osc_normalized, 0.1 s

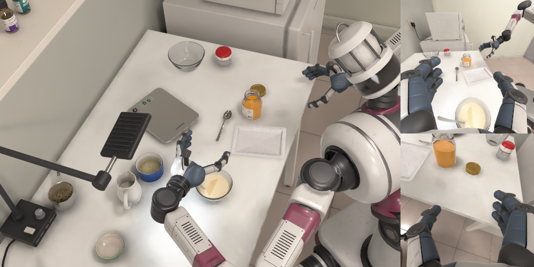R 589 -102 53, 57 60 -57, 80 -55 23, 103, tips 0 -62 145, 23 58 147, 0 58 147, -23 58 147. L 469 401 221, 51 -85 -15, -86 -50 -8, 102, tips 0 62 146, 23 -58 147, 0 -58 147, -23 -58 147. Camera -317 821 1379, 56 -29 -77, -53 -84 -7

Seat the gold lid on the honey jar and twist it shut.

[0.088, 0.080, 0.060, -0.112, 0.035, 0.042, -0.37, 0.000, 0.006, -0.002, 0.000, -0.025, -0.002, 0.000, -0.025, -0.002, 0.000, -0.025, -0.002, 0.082, -0.111, -0.029, 0.001, 0.008, -0.034, -0.45, 0.000, -0.011, 0.001, 0.000, -0.025, 0.000, 0.000, -0.025, 0.000, 0.000, -0.025, 0.000]
